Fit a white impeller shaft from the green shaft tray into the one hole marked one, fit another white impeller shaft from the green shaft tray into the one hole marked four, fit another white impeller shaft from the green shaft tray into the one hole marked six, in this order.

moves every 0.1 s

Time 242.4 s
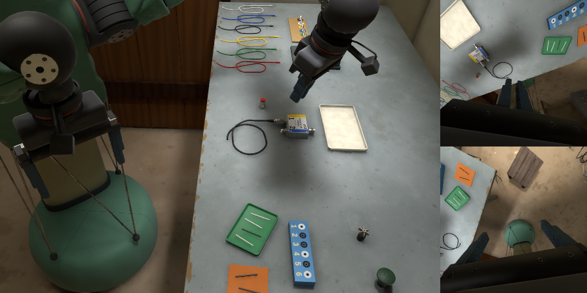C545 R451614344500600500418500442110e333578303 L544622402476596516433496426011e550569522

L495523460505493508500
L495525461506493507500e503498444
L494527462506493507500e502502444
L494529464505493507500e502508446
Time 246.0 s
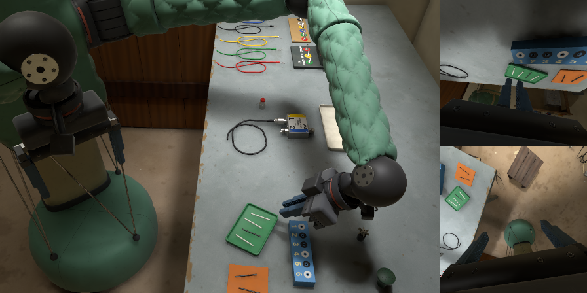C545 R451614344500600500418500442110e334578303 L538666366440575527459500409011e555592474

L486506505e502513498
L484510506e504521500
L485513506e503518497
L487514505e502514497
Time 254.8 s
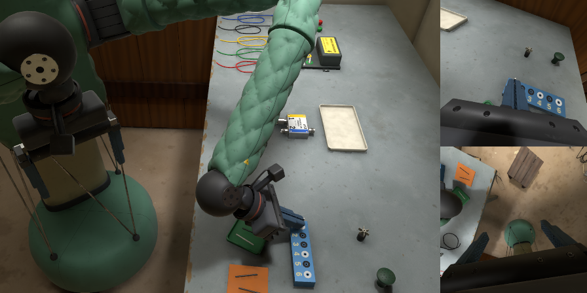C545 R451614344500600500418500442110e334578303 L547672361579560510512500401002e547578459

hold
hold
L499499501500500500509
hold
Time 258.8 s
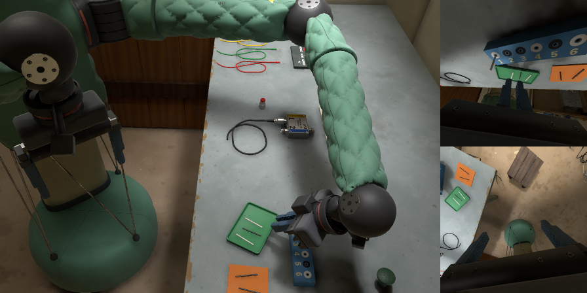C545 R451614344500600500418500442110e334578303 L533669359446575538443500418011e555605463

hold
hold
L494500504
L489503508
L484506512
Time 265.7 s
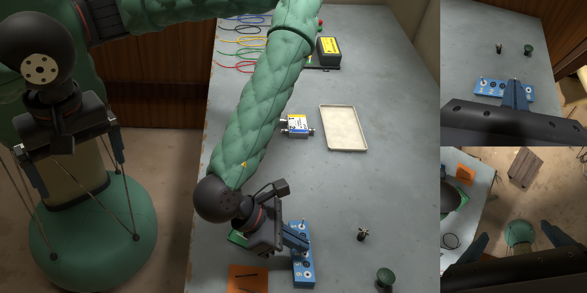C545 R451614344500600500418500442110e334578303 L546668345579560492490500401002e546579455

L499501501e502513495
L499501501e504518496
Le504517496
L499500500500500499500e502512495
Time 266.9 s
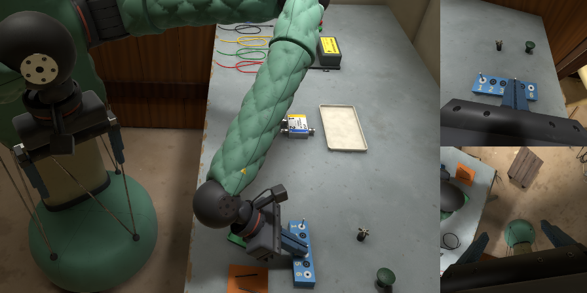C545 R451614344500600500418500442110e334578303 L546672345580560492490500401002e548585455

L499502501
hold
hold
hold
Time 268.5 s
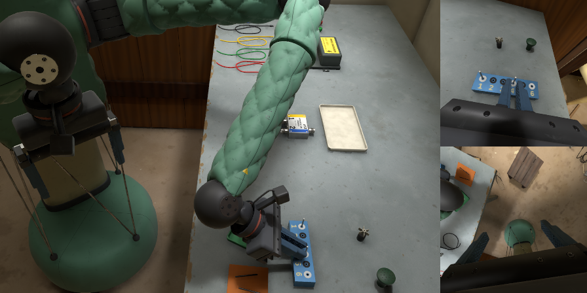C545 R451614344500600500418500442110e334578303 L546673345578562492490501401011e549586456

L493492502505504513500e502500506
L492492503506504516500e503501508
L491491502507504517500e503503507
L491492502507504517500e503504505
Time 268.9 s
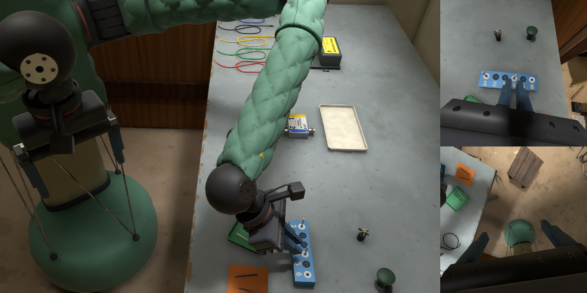C545 R451614344500600500418500442110e334578303 L542670346560580495482507402011e551585462

L491492502506504516500e502505502
L490493502506504516500
L490493502506504517500
L491493502506504517500
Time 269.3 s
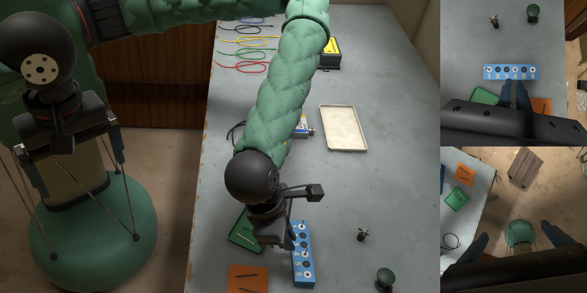C545 R451614344500600500418500442110e334578303 L539667346538593500474510404011e552586465

L491495502507505516500
L490496502507505516500
L490495502506504516500e500510492
L490496502506504516500e500510492
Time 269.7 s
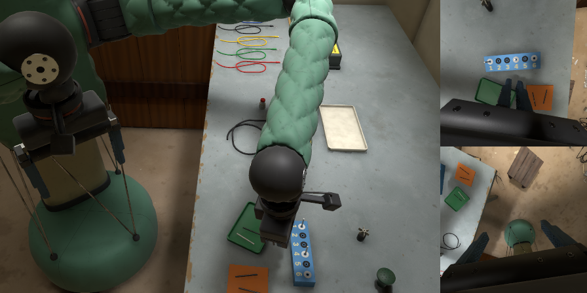C545 R451614344500600500418500442110e334578303 L535665347514599507464512407011e553589466

L489496502507504517500
L490498502507504516500
L491499502506504516500
L491500502506504517500
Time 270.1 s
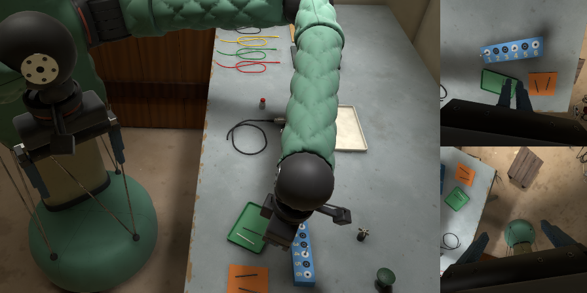C545 R451614344500600500418500442110e334578303 L531665348490598517455511411011e553594464

L491501502507504516500
L492502502507504516500
L493503502506504516500e497519481
L495504502506505517500e496519480
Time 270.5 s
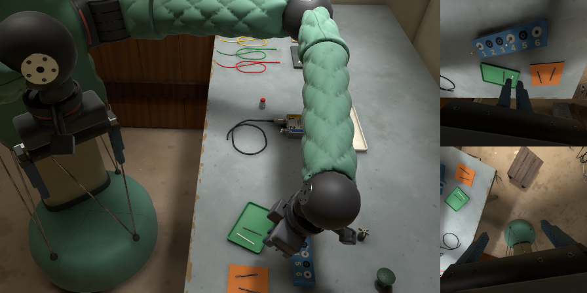C545 R451614344500600500418500442110e334578303 L528666348470592526448508415011e553601460

L496504501507504516500
L497504500507504515500
L499503500505504513500
L499500501503502509500
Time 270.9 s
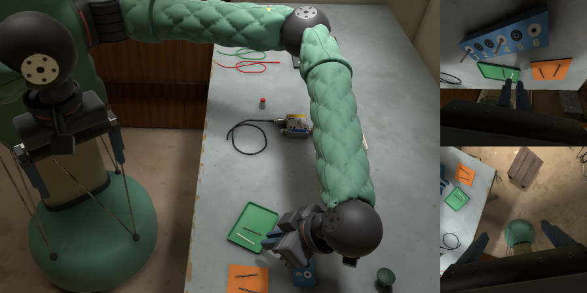C545 R451614344500600500418500442110e334578303 L527669348450578538441501419011e552608454

L499499501502501504500
hold
hold
L499499501500500500500
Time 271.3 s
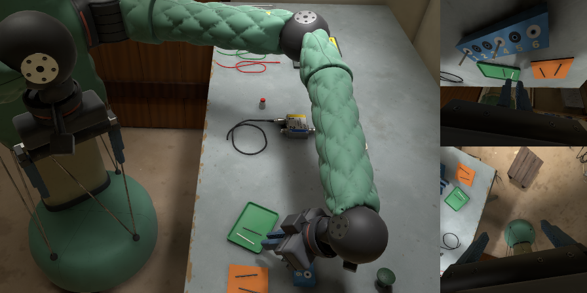C545 R451614344500600500418500442110e334578303 L527669348447575540440500420011e552610453

hold
hold
hold
L494500504
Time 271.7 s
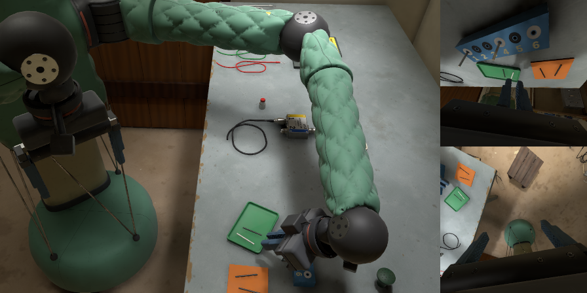C545 R451614344500600500418500442110e334578303 L527669349447575540440500420011e552610453

L490502509
L486506513
L484509514e502507505
L485512514e501505501
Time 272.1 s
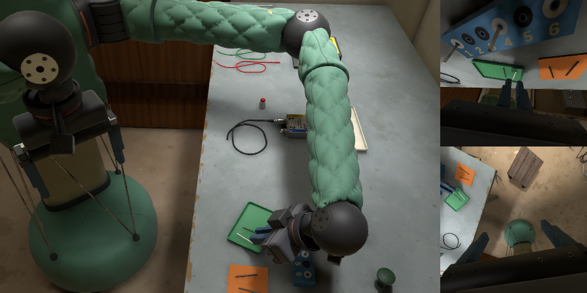C545 R451614344500600500418500442110e334578303 L521673354447575540440500420011e554611458

L488513510e500507499
L493512506
L497509503500499500500
L498504501
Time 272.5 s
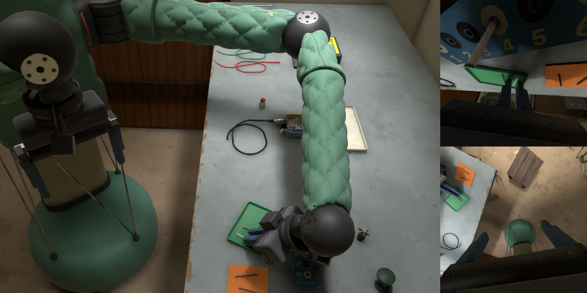C545 R451614344500600500418500442110e334578303 L519678356447575539441500419011e555613460

L499501501
hold
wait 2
L499499500500500500497
hold
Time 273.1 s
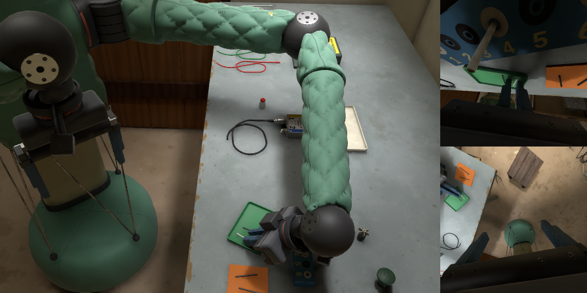C545 R451614344500600500418500442110e334578303 L519678356447575539441500419010e555613460

hold
L498499501500500500497
hold
L499499500
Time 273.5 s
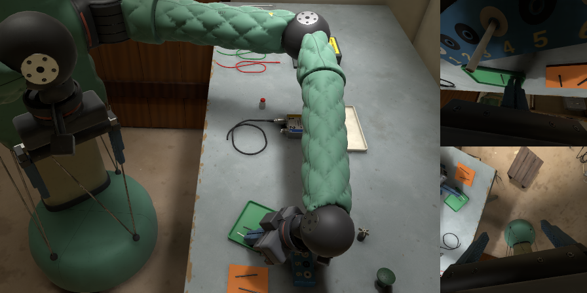C545 R451614344500600500418500442110e334578303 L519678356446575539441500419002e555613460

L499499500500500499500
L499499501497500496500
L498500501495500494500
L498499501496500495500
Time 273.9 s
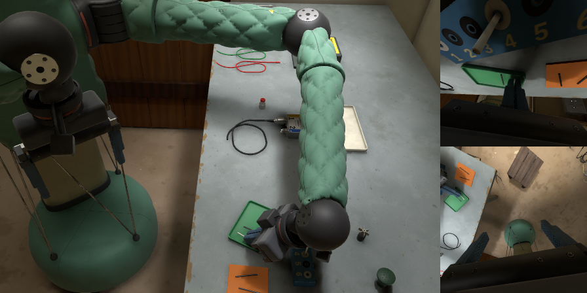C545 R451614344500600500418500442110e334578303 L519679356451579536441500419002e555612461

hold
hold
L499499500
L499498500
L499495500499500498500
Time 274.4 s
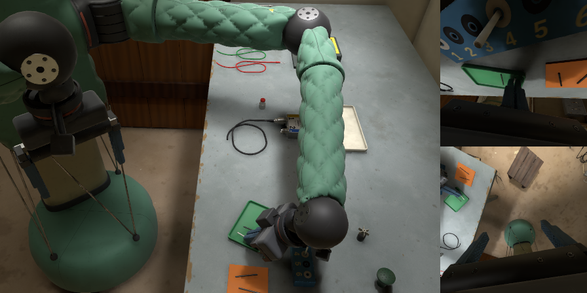C545 R451614344500600500418500442110e334578303 L519679356452580535441500419002e555612462

L499489500498499495500
L499478500495498490500
L500470500493498486500e499475505
L502467498492497484500
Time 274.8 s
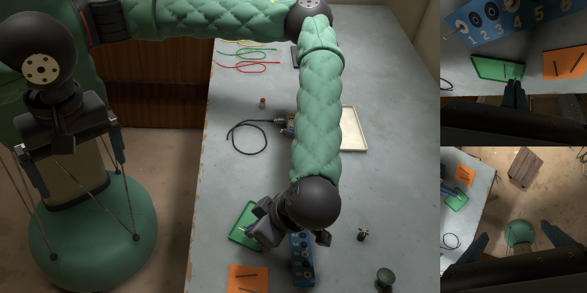C545 R451614344500600500418500442110e334578303 L519671356463588529443503418002e556604465

L505467495492497484500
L507469493492497484500
L509472491492497484500
L511474489491497483500
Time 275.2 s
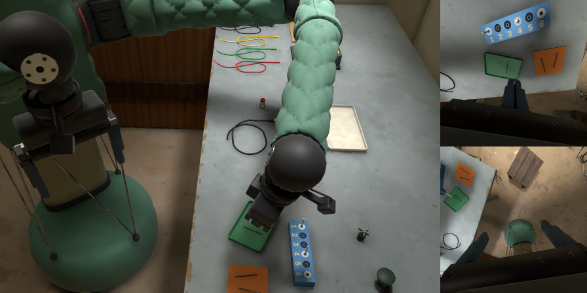C545 R451614344500600500418500442110e334578303 L523658353484597516448506415002e555593469

L513476488491497483500e494480495
L515481487492497484500
L516484485492497484500
L517490485492497483500
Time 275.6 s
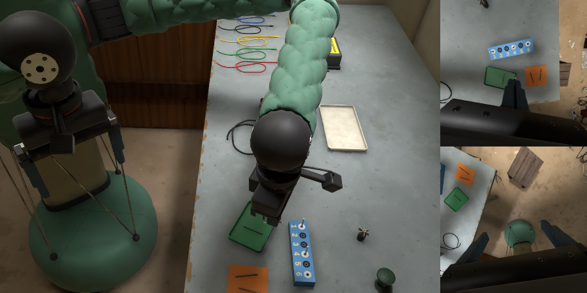C545 R451614344500600500418500442110e334578303 L529650348506600505453507412002e553585469

L517494485492497483500
L517498484491497483500e495494488
L516503485492498484500e495496487
L515507486492498483500e496500486
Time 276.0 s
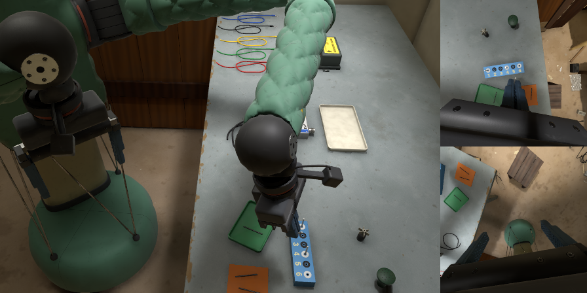C545 R451614344500600500418500442110e334578303 L537649341531595493459507409002e551581466

L515511488491497483500e497504486
L513515490491497483500e497506484
L510518492492497484500e497508483
L507520494491497484500e497510482
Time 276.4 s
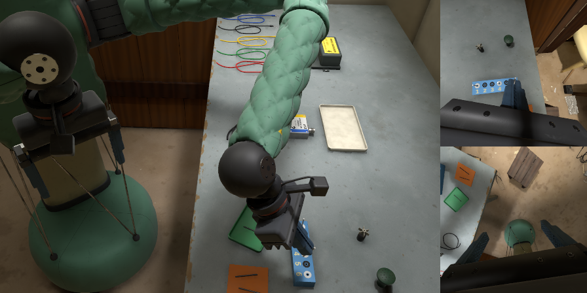C545 R451614344500600500418500442110e334578303 L544656335556581483466505406002e550582462

L505521497491497484500
L502518499492498485500
L499513500494498486500
L498507501496498491500
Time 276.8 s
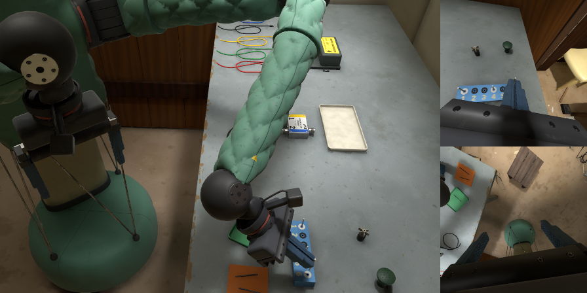C545 R451614344500600500418500442110e334578303 L546664334572566478469501405002e549585457

L499502501497499496500
L500500501499500498500
L499499501
hold
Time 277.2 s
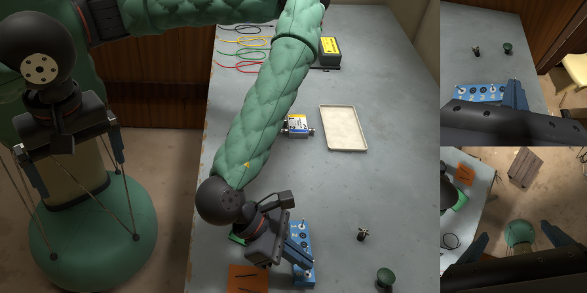C545 R451614344500600500418500442110e334578303 L546666334576560477471500404002e549586456

hold
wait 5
L499501501
L499503501e498504492
L499504501
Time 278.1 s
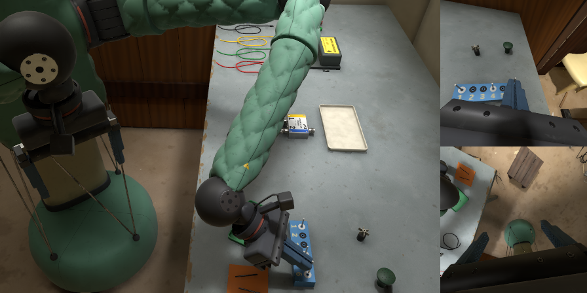C545 R451614344500600500418500442110e334578303 L546667334576560477471500404002e549586456

L498502500
L498501500
L499500501
L499500501
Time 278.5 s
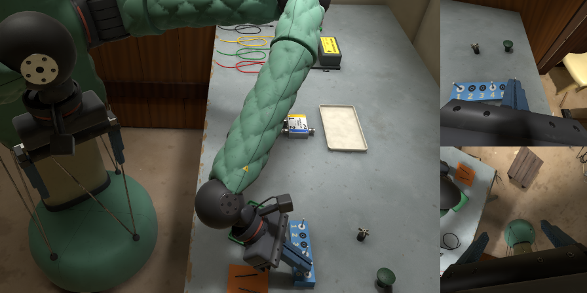C545 R451614344500600500418500442110e334578303 L546668334576560477471500404002e549587456

L499500500
L499500500
L499500501
L499500501
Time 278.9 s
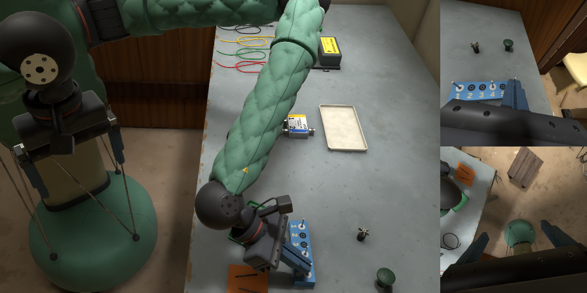C545 R451614344500600500418500442110e334578303 L546669334576560477471500404002e549587455

hold
hold
hold
L499502500
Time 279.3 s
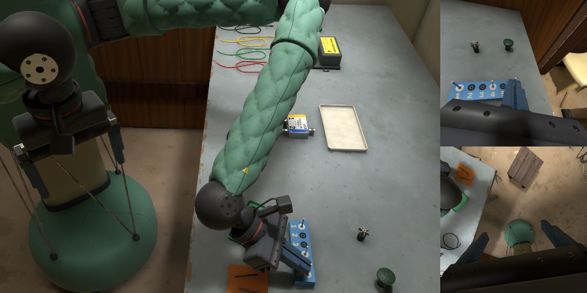C545 R451614344500600500418500442110e334578303 L546670334576560477471500404002e549587455

L499506500
L500506501
L500504501
L499502501
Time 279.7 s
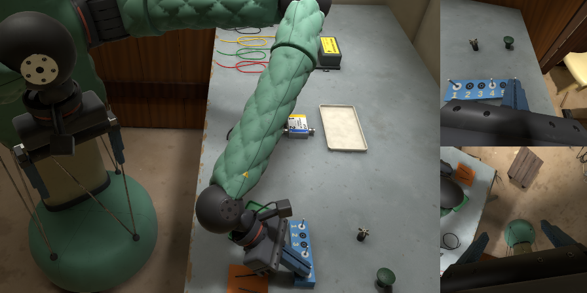C545 R451614344500600500418500442110e334578303 L546672334576560477471500404002e549589455

hold
hold
hold
L499500500500500500509
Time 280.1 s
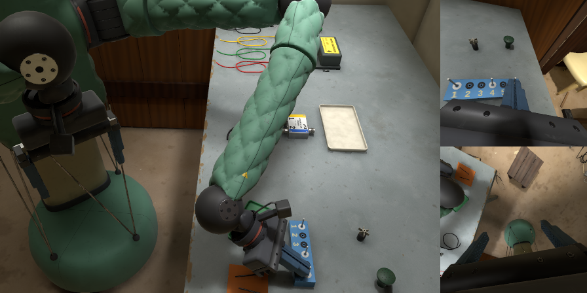C545 R451614344500600500418500442110e334578303 L546672334577560477471500404002e549589455

hold
hold
hold
hold
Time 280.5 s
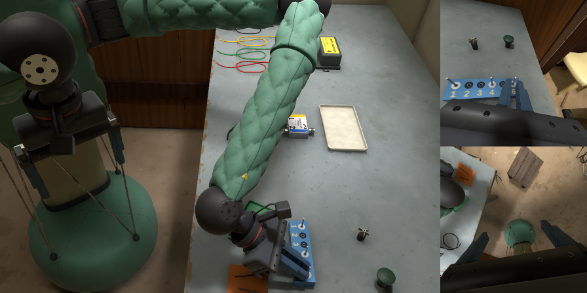C545 R451614344500600500418500442110e334578303 L546673334577560477471500404011e549589454

L499497501
hold
hold
hold
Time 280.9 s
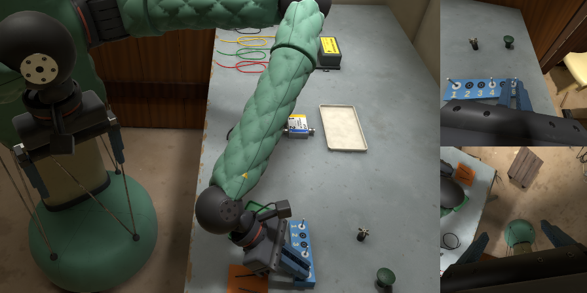C545 R451614344500600500418500442110e334578303 L546673334577560477471500404011e549589455

L496495502501500502500e498499495
L491489503501500504500
L485479504502500508500
L481472506504499512500
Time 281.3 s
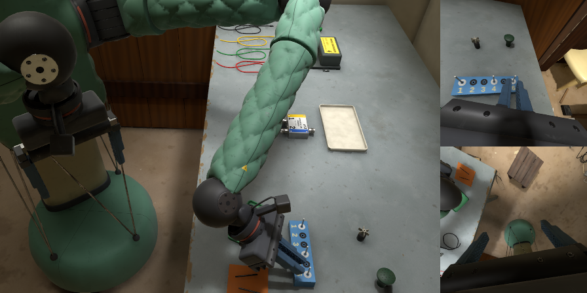C545 R451614344500600500418500442110e334578303 L542668335572566478471500404011e549587456

L482467507504499514500e499489507
L483466506504500515500e499489507
L485470505504500513500e499493504
L489477504503500509500e499496500
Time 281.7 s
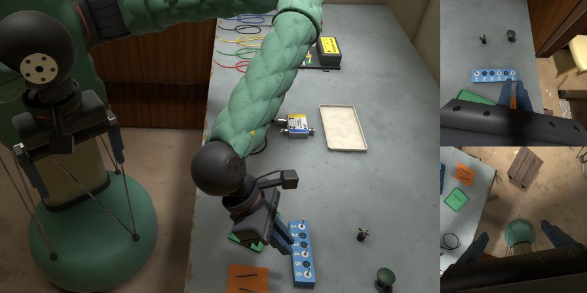C545 R451614344500600500418500442110e334578303 L535656337559579482471500404011e549581462

L493485502502500506500
L496490501
L499496501501500501500
hold
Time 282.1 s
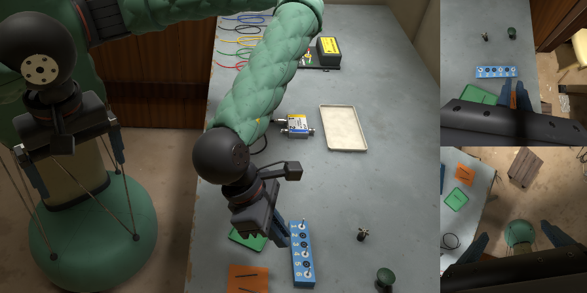C545 R451614344500600500418500442110e334578303 L533651338552584484471500404011e549579463

hold
hold
hold
hold
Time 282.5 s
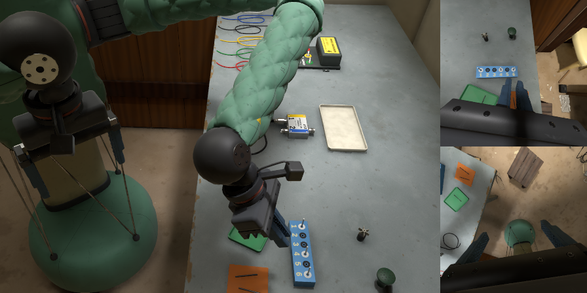C545 R451614344500600500418500442110e334578303 L533651338552584484471500404011e549579463

hold
hold
hold
hold
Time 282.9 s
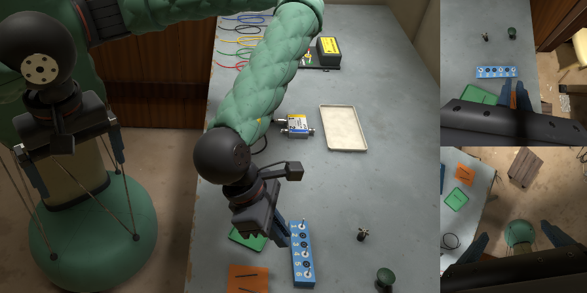C545 R451614344500600500418500442110e334578303 L533651338552584484471500404011e549579463

done
